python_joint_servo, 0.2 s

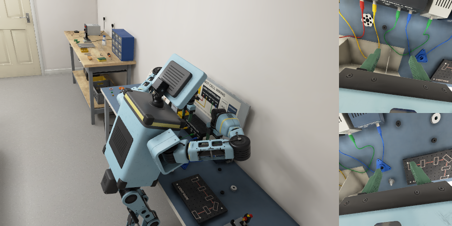R joints 131 40 -100 118 108 -86 76, 394 -153 246, 0 0 -100, 1 -100 0, 69. L joints 128 40 -97 118 -74 89 -103, 396 151 244, 1 2 -100, -1 -100 -2, 70. Torso joints 471. Base. Camera -495 -1038 1156, 45 73 -52, 88 -46 12
right.servo_j([2.283, 0.704, -1.738, 2.068, 1.881, -1.508, 1.323])
right.gripper.move(0.069)
left.servo_j([2.240, 0.690, -1.693, 2.059, -1.288, 1.552, -1.800])
left.gripper.move(0.070)
torso.move(0.471)
base.move(0.000, 0.000, 0.000)

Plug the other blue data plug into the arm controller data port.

finish()
